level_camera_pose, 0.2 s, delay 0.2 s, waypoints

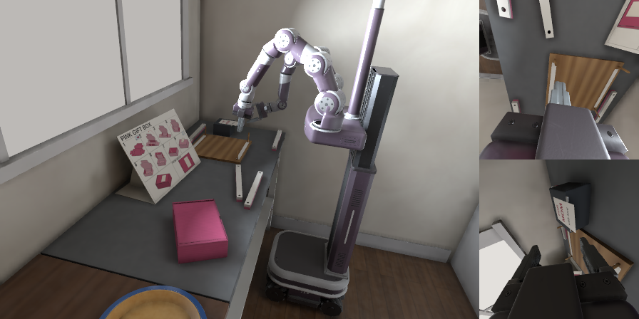R 79 583 1835, -93 37 0, 37 92 -11, 80. L 38 541 1467, -11 99 10, -95 -13 27, 0. Base. Camera 1529, 3 44 90, 100 -7 0
R520646709407537500537592489080 L509635617489599510405487527000 B500500500

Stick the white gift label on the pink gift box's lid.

R520646708407536498536592489080 L509635617490599510405487527000 B500499499
